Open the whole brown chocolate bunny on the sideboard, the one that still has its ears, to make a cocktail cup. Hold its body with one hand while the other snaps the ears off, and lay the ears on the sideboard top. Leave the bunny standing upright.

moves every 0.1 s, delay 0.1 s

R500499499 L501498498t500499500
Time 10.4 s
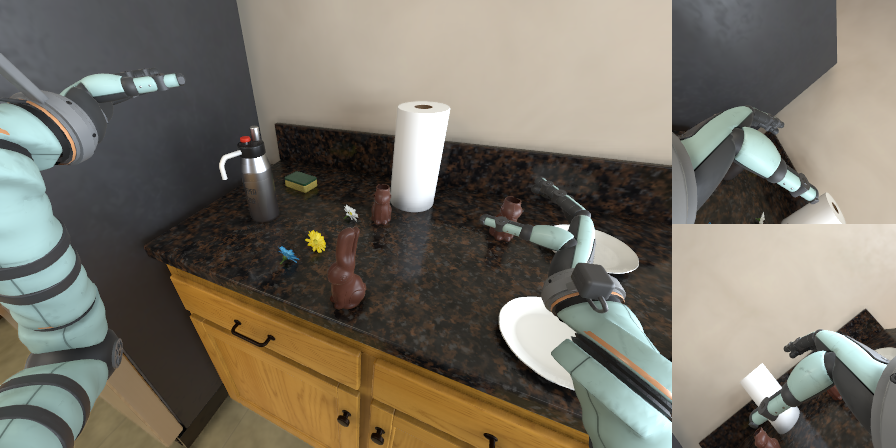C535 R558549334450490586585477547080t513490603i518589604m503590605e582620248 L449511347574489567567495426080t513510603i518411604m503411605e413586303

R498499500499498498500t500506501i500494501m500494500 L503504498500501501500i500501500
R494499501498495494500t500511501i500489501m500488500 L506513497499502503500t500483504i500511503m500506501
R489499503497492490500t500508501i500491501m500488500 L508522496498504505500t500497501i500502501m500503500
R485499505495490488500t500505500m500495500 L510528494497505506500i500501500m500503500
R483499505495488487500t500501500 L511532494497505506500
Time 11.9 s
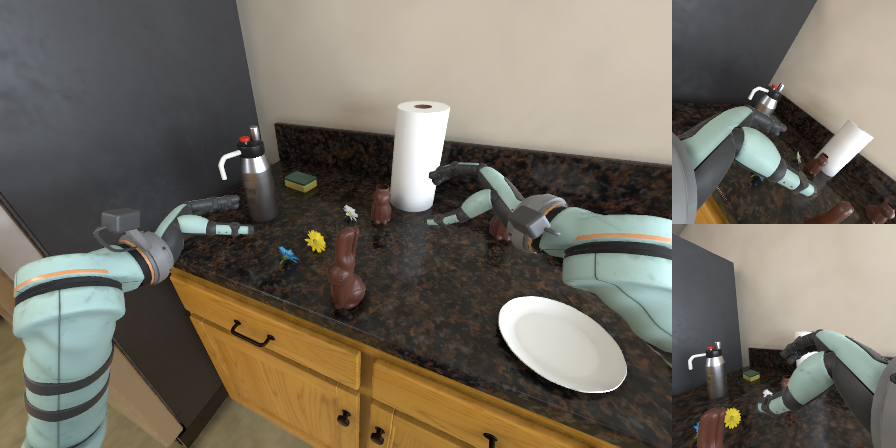C535 R533551342426548546524456586062t512502604i518577605m503576605e609584264 L463558340586520547548501412077t513506605i518418606m503414605e411614276

R481498506495488486500 L513532496497506506500e500510481
R482499506495488486500 L514531497497506506500e503510484
R482500506494488486500 L516531497497505507500
R482501506495488486500 L517530498497505507500
R482502505495488486500 L519529499497506507500
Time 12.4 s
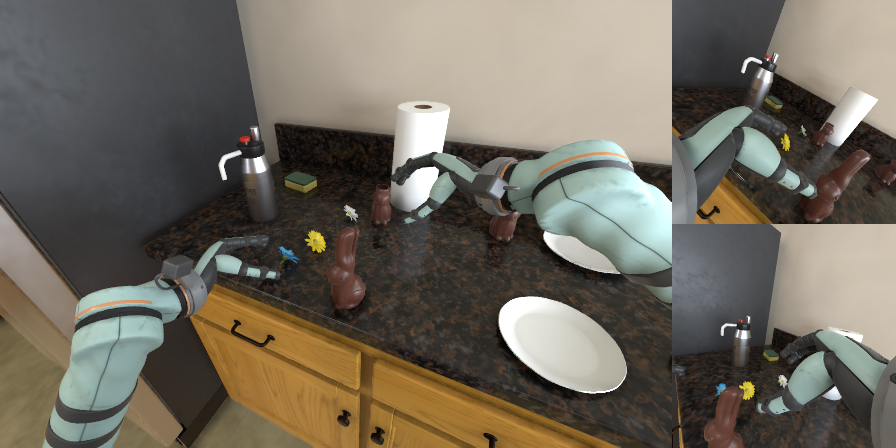C535 R523552345434571524492462592062t512502604i518577605m503576605e608567273 L472577339587533537539501408077t513506605i518418606m503414605e411619265

R481503504495489486500 L517525500497505506500
R482504504495489486500 L514518500497504505500
R482505504495488487500 L509511500498503503500
R482506504495488487500 L504503499
R485506503496490488500
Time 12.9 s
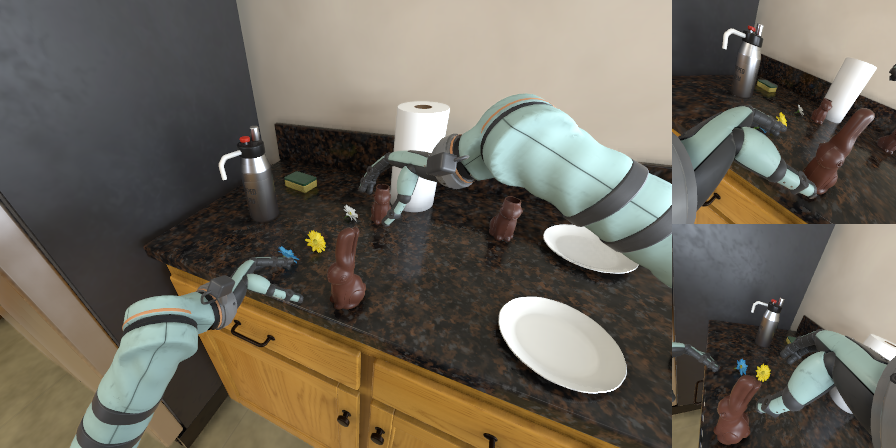C535 R512557348454589501461479589062t512502604i518577605m503576605e594554284 L479588339586542529532500405077t513506605i518418606m503414605e413621263

R489505501497493490500
R493503500498496494500
hold
hold
hold
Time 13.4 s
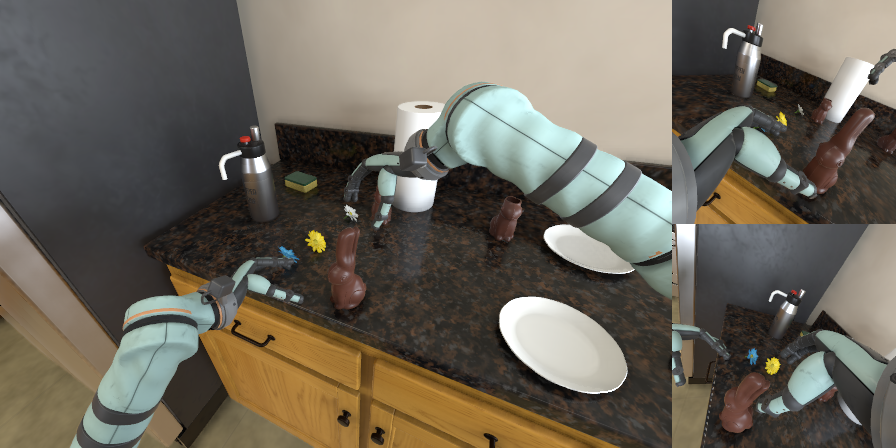C535 R509559348463593495452486587062t512502604i518577605m503576605e589551286 L479588339586542529532500405077t513506605i518418606m503414605e413621263

hold
hold
R501497498 L500497498
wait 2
R501498498
hold
R500500498t501503500i500497500m500497500 L503499500t500498500i500497499m500502500
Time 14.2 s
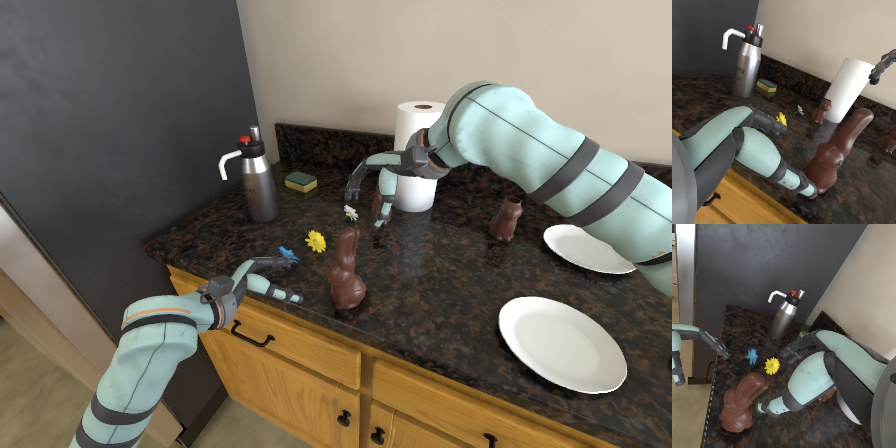C535 R510558348463593495453486587062t512502604i518577605m503576605e589550286 L479587339586542529532500405077t513506605i518418606m503414605e413621263

R497506499t501505500i500495500m500495500 L513505504t500495500i500499499m500504500
R494513500m500495500 L524511508i500499499m500504500
R493517501t500505500i500495500m500495500 L530514511t500496500i500499499m500505500
R492518500t500505500i500495500m500495500 L533514512t500496500i500497499m500505500
R492517499t500505500i500495500m500495500 L530513510t500496500i500497498m500505500
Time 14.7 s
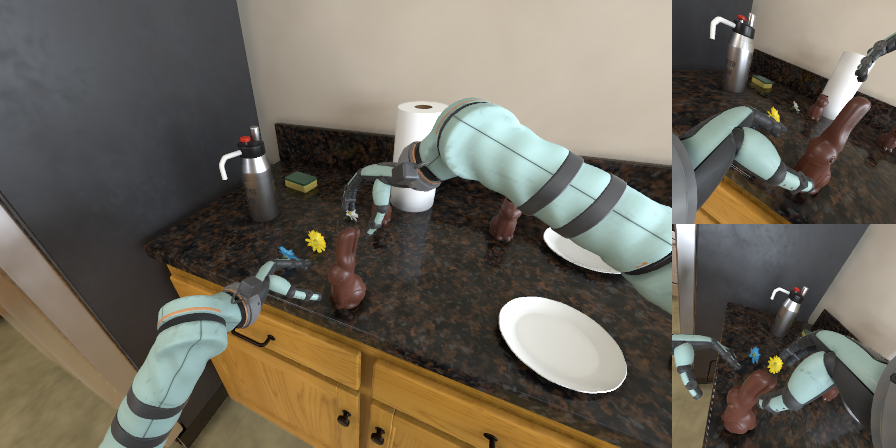C535 R507564349463593495453486587052t513507604i518572605m504571605e588554287 L487592343586542529532500405069t513501605i517421607m504419605e421623265

R494516498t500505500i500495500m500495500 L525511507t500496500i500492498m500505500
R495513497t500504500i500495500m500495500 L519507504t500496500m500505500
R495509497500499500500t500504500i500495500m500495500 L514504503t500496500m500505500
R497506498t500504500i500495500m500495500 L508502502t500496500m500505500
R499503499t500504500i500495500m500495500 L504501500t500496500m500505500
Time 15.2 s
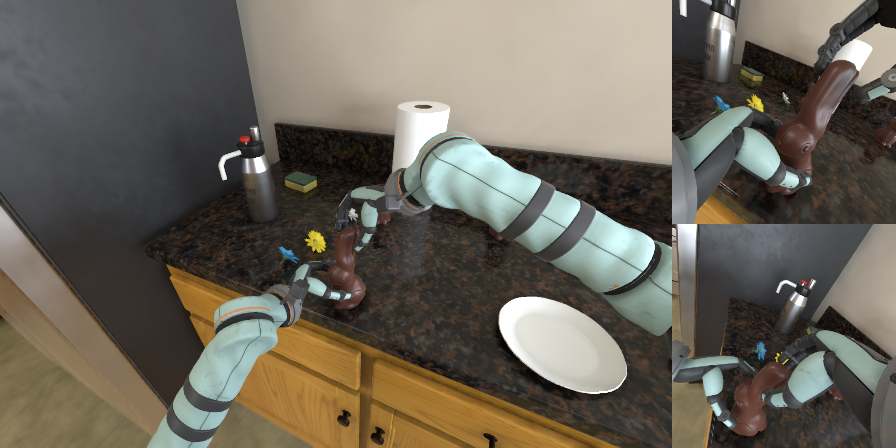C535 R504572348463593494452486587038t513513604i518564605m504564605e586559287 L500598347586542529532500405063t513496605i517414605m504426605e431625267

Rt500504500i500495500m500495500 Lt500496500m500505500
R500499498t500504500i500495500m500495500 Lm500505500
Rt500504500i500495500m500495500 L500498499t500497500m500505500
Rt500504500i500495500m500495500 Lt500497500m500505500
Rt500504500i500495500m500495500 Lt500497500m500505500
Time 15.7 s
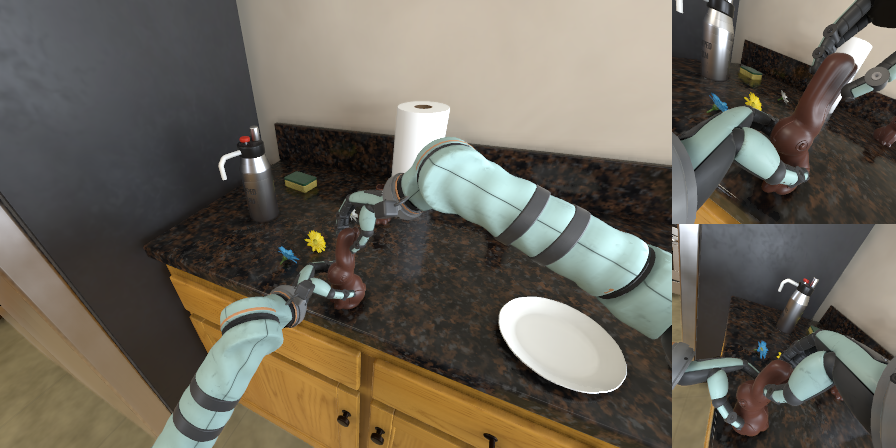C535 R503574348463593494452486587025t513519605i518557605m504556605e586559287 L501599347586542529532500405055t513491605i518413605m504434606e432625267

Rt500505500i500495500m500495500 Lt500497500m500506500
R500498499t500505500i500494500m500495500 Lt500496499i500503501m500502499
Rt499500500i500494500m500494500 Lt501483497i500511503m500505498
Rt500506499i500496499m500498499 Lt502471493i500520503m500509497
Rt501519494i499489495m500495497 Lt502469491i499520502m500511496
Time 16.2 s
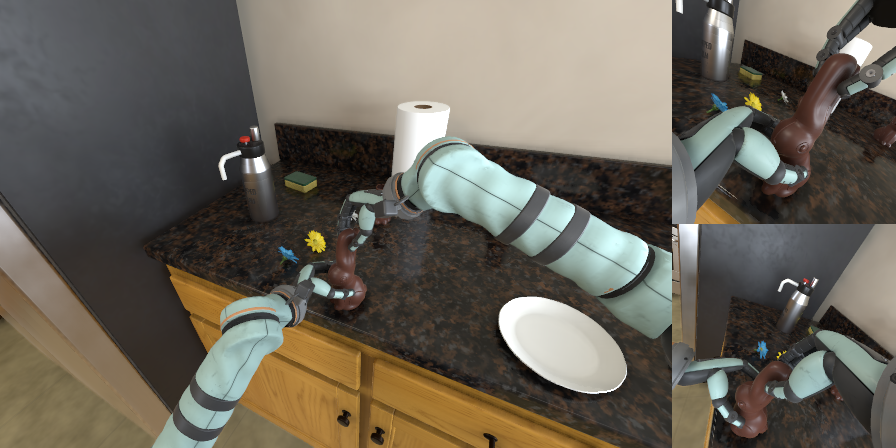C535 R503574348463593494452486587016t513522605i518551606m504550606e586559287 L501599347586542529532500405049t513488604i517417606m504437605e432625267

Rt503531487i499482491m500492495 Li499516500m500515496
Rt503531486i499479490m500490495 Lt503474492i500510499m500519495
Rt503530486i498477489m501488494 Lt504467489i500512496m500529493
Li500513495m500531492
Lt504466488
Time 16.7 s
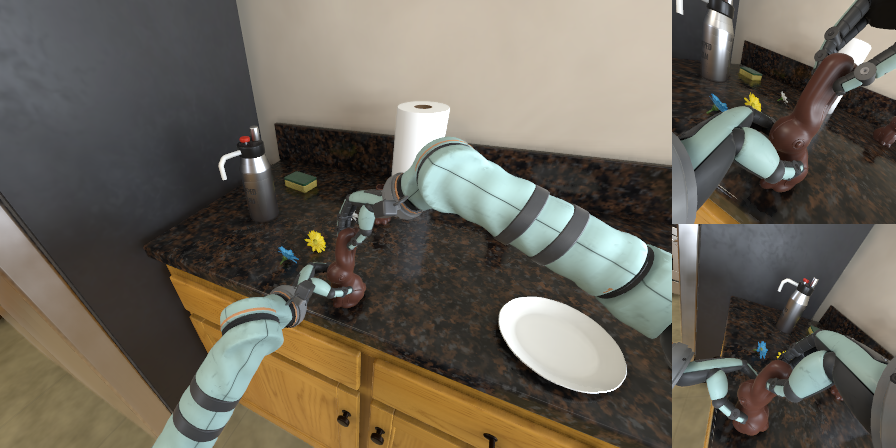C535 R503574348463593494452486587013t514525604i518551606m503550605e586559287 L501599347586542529532500405034t512482604i517437607m504434607e432625267

R501498496503500501500 Lt504464487i500509497m502528490
R503498494505500503500
R504498492508500505500 Lt505462486i500507498
R505499491510500505500
R505499490511500506500
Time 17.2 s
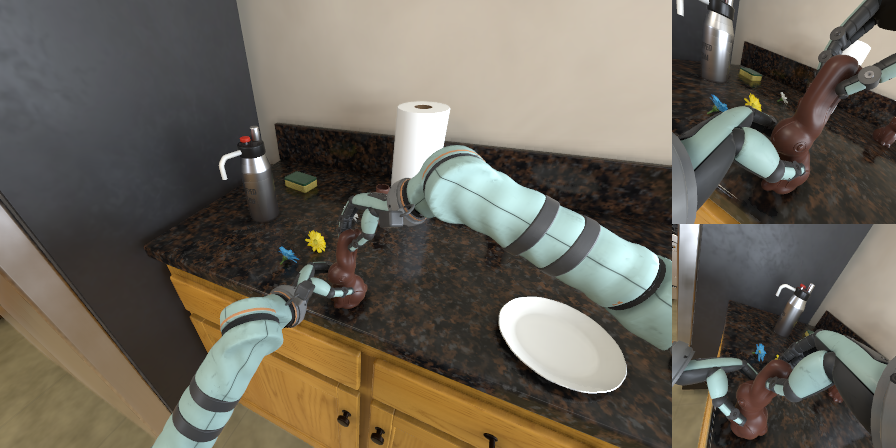C535 R504574347459591501453478586012t515526604i519551606m504550605e590563285 L501598347586542529532501405033t512484605i518440605m505437608e432625267

R505500489511499506500t500529487
R505501489511499506500
R505500490512500507500
R505497490511500506500
R504497490510500505500
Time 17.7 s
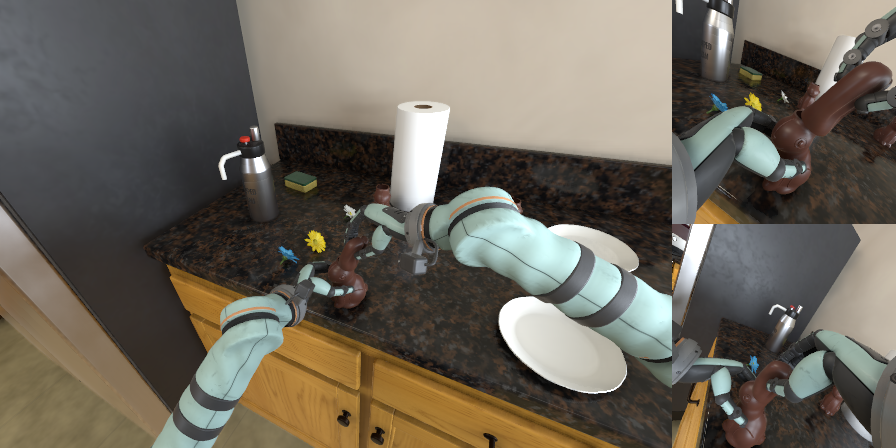C535 R506574343449584520457455578013t513525604i519550605m504550605e597574279 L501599348586542529532500405033t515483605i517438605m505437608e432625267

R502498494506500503500
hold
Lm499528489
Rt505531486i498479490
hold
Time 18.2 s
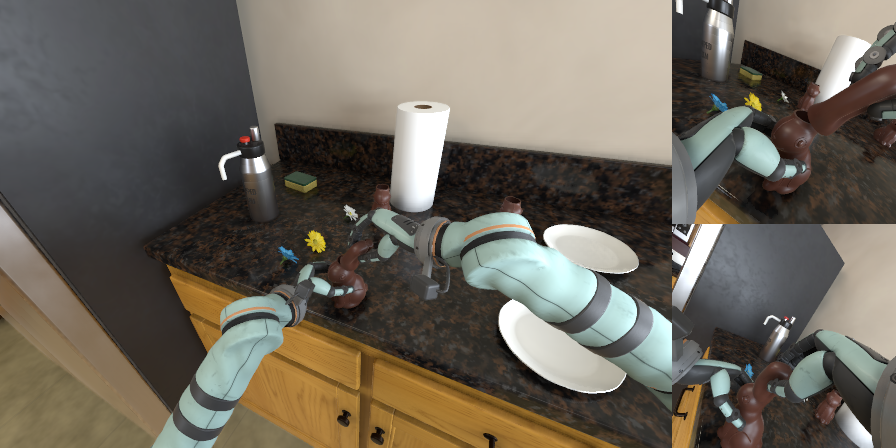C535 R507573341445579527459446574013t512524604i519549605m504550605e599579276 L501599348586542529532500405033t515483605i517438605m505436608e432625268

hold
hold
R499499499
hold
Lt501464486m500528488
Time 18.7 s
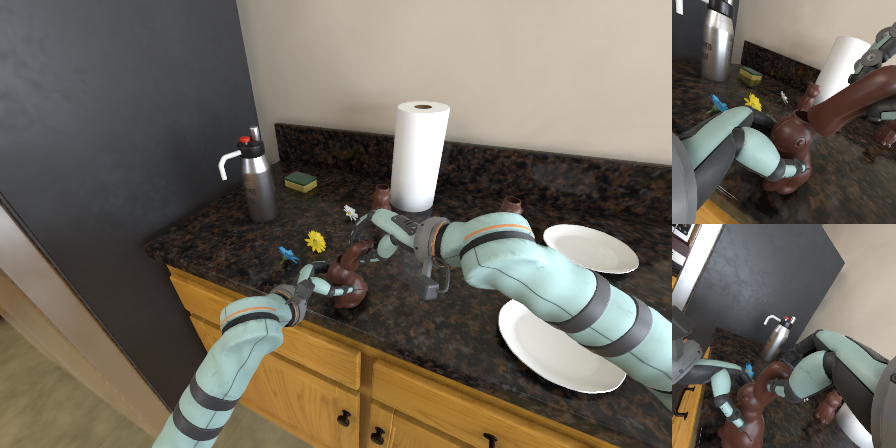C535 R507573341445579527459446574013t513524604i516550605m504550605e599579276 L501599348586542529532500405033t515483605i517438605m504436608e432625268

hold
hold
R505491501497500499500t503525490i501483492m500491496 Lt500481495i500504499m505515495
R511483505494500497500t503521493i501486494m500493497 Lt500501500i501500500m504501500
R520479510490500494500t502517495i500488496m500494498 Li500499500m503499500
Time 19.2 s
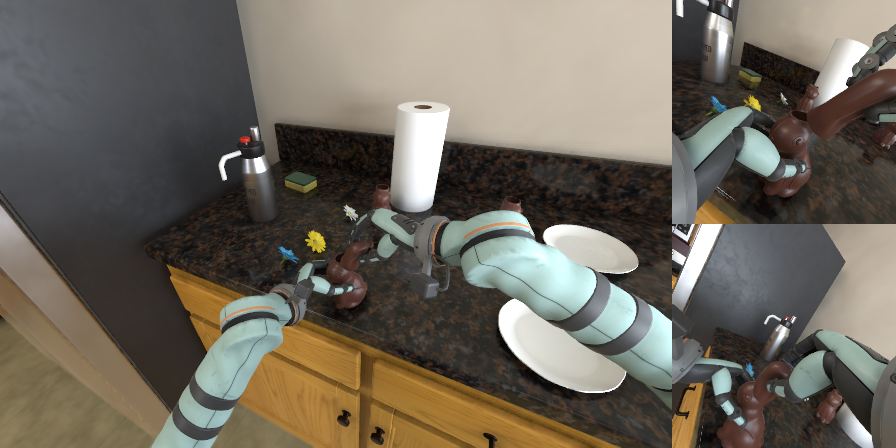C535 R509571342446581525459449576013t513524604i519550605m504550605e600574277 L501598348586542530532501405033t516483605i517437605m499437608e431625268

R528480513486500492500t502515496i498491497 Lt499501500i500498500m501498500
R532491514485500492500t502514496i498492497m499495498 Lt499500500i500497500m501497500
R531506513485500492500t502513496i499492497 Lt499501500i500497500m501497500
R525523511486500493500t502512497i499493498m500496499 Lt498507499i500492500m501492498
R519537508489500494500 Lt498512498i500487500m501490497
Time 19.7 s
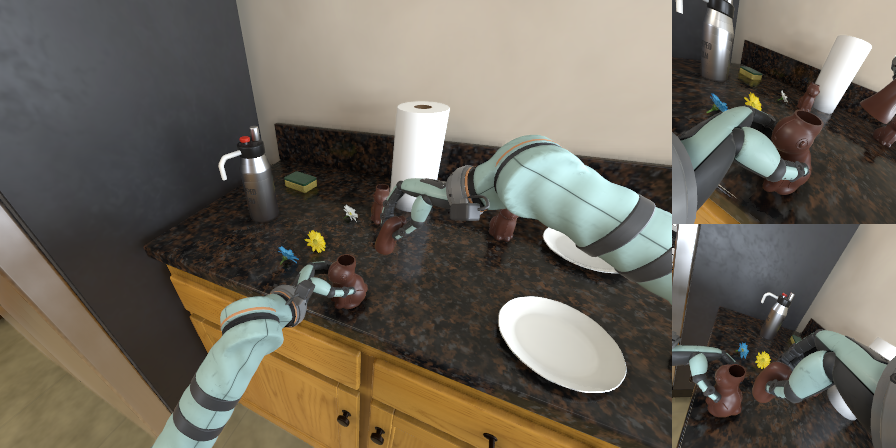C535 R523568348457590505453474584014t513523605i518550605m503550605e602560278 L501599348586542529532500405040t515487605i517435605m502433608e432625268

R513544505494500496500t502511498 Lt498514499i500483500m501488498
R508545502 Lt499515500i500483499m501487499
R504538500t501510497i500493497 Lt499513500m501488500
R501530499m500497498
R500522499
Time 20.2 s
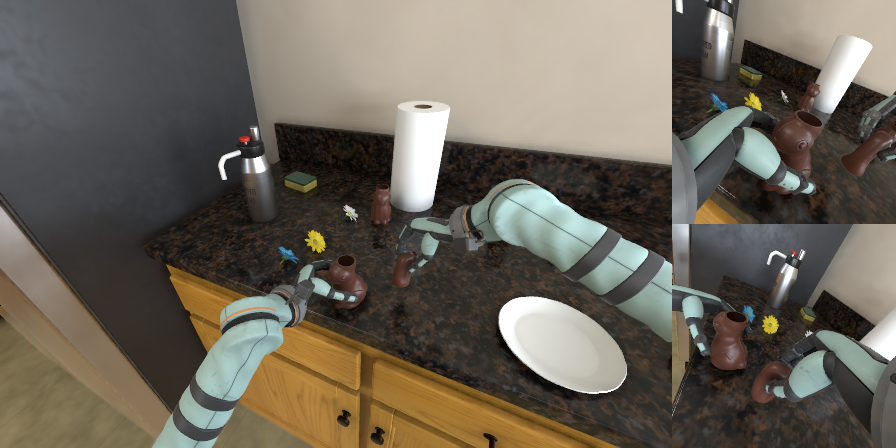C535 R529590350463593495452486587014t514523605i518550606m504550606e602569277 L501599347586542529532500405079t513506605i517412605m503416606e431625267

R500515499i499494498 Li500501501
R499509499
R499506499
hold
hold
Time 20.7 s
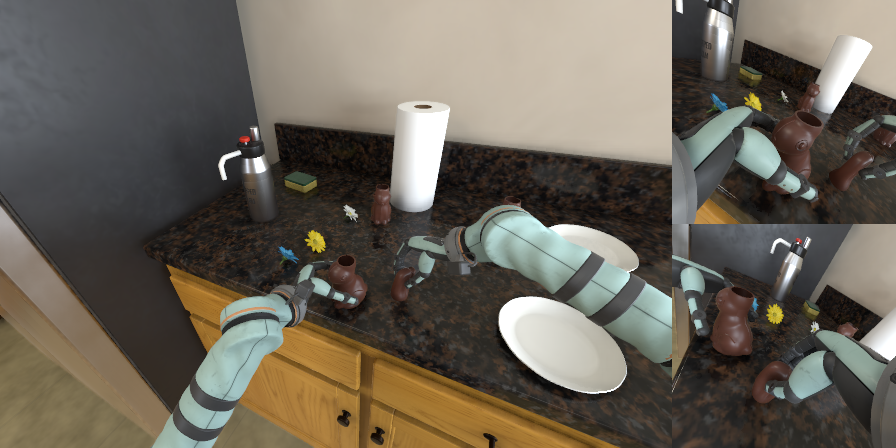C535 R529599351463593495452485587014t514523604i518550605m504550605e602574276 L501599347586542529532500405080t512509604i517414605m503412606e432625267

Rt500507499i500495499m500497500 L496497498
Rt500502500i500498500m500499500 L492495497
Rt500499500i500501500m500501500 L486491494
R500500498t500498500 L479487492
Rt500498499i500501499m500502499 L474484491
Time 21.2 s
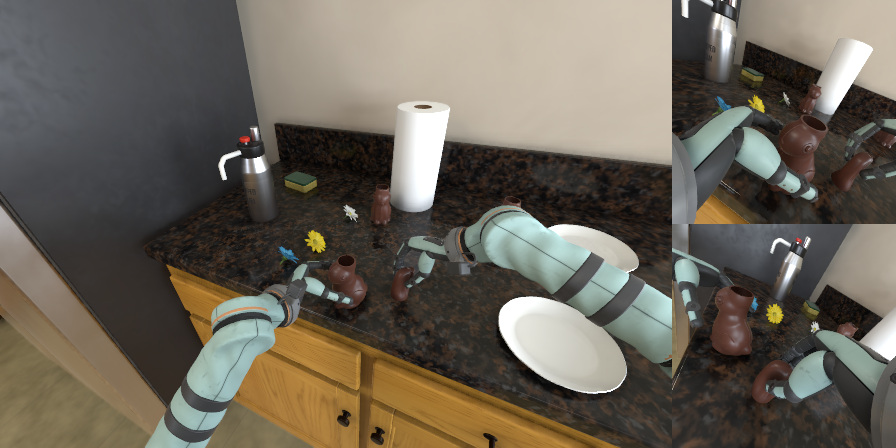C535 R529599351463593495452485587016t514523605i518552606m504551606e602574276 L497597346586542529532500405080t512509604i517415605m503412606e429625267

Rt500497500i500502500m500502500 L472482491
Rt500494500i500507500m500507500 L473481490
Rt500490500i500513500m500513500 L474481490
R501494499t499485500i500516500m500517500 L478483492
R503489499t499487500i500515500m500516500 L483486494
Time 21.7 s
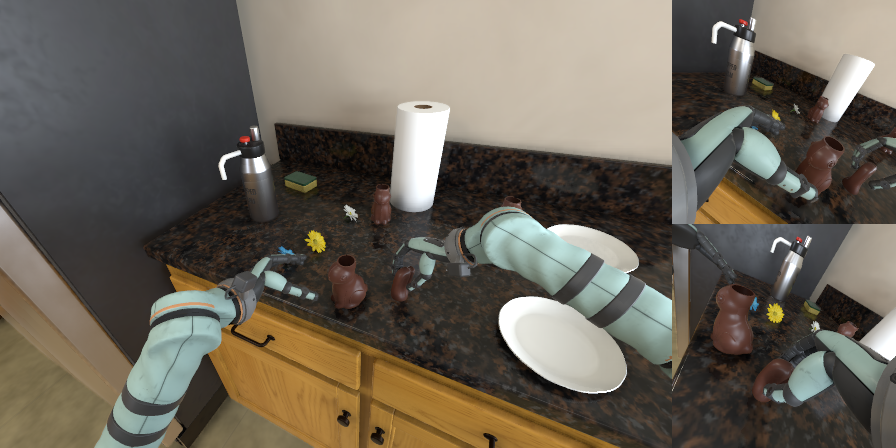C535 R530599351463593495452486587029t514517604i518559606m504558605e602574275 L483588341586542529532500405080t512509604i517415605m503412606e418622266

R506482500t499492500 L491492496
R509475500t500497500
R511469500
R511467500
R510469500 L500498499
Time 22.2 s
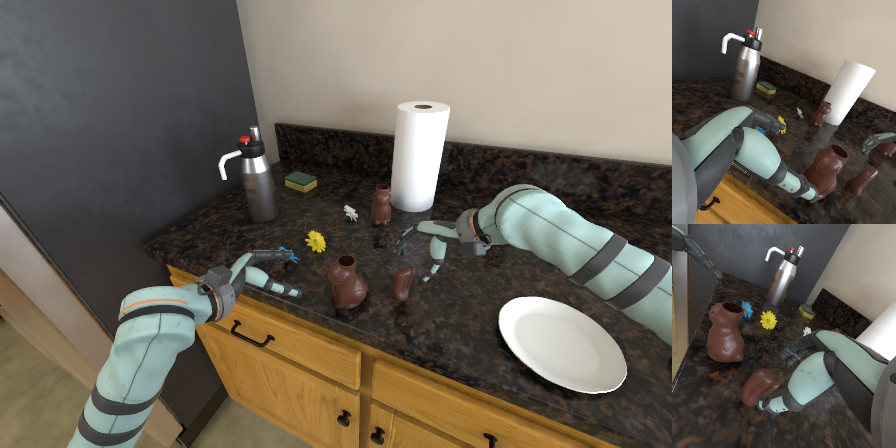C535 R533589351463593495452486587056t513505604i518573606m503574605e604569276 L478585340586542529532500405080t512509604i517415605m503412606e414620266

R507475500
R504486499
hold
hold
hold
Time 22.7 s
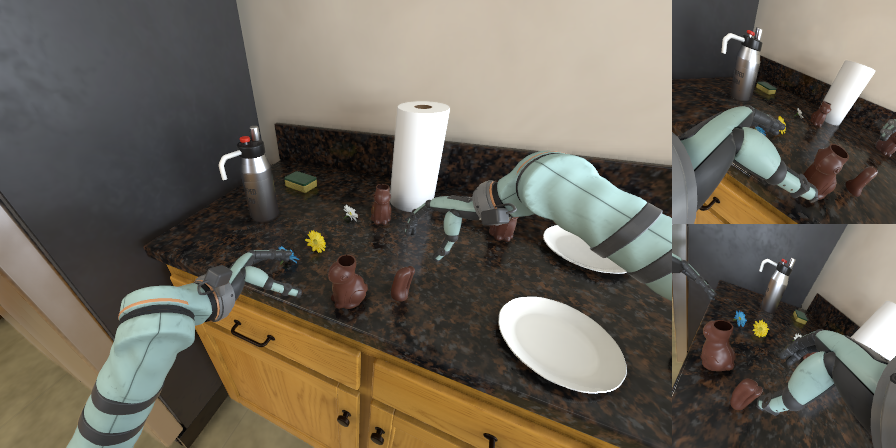C535 R536579352463593495452486587056t513505604i518574606m503574605e605563276 L478585340586542529532500405080t512509604i517415605m503412606e414620266

hold
hold
R500498499
hold
hold
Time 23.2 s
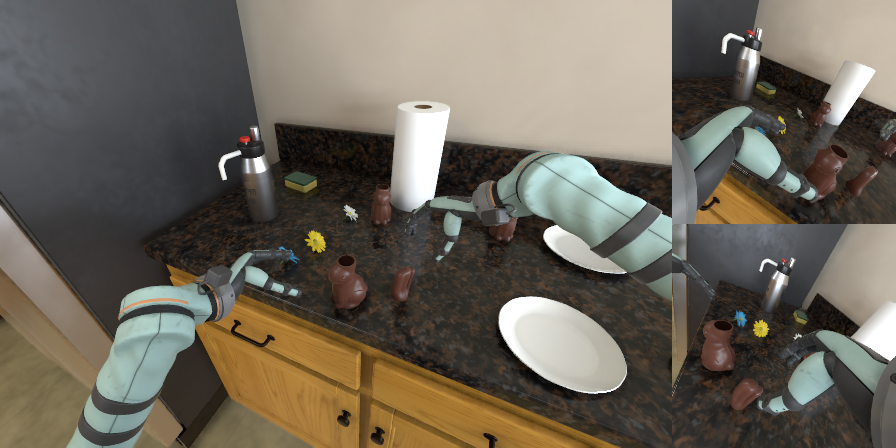C535 R536579352463593495452486587056t513505604i518574606m503574605e605563276 L478585340586542529532500405080t512509604i517415605m503412606e414620266

hold
hold
hold
hold
hold
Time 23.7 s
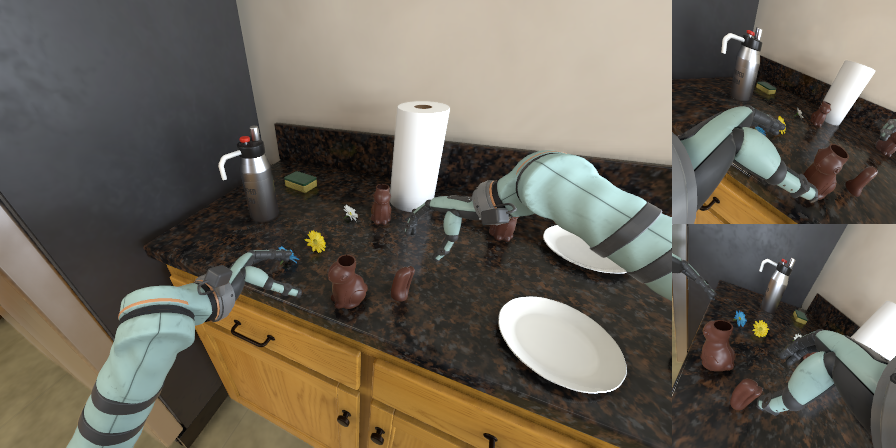C535 R536579352463593495452486587056t513505604i518574606m503574605e605563276 L478585340586542529532500405080t512509604i517415605m503412606e414620266

done
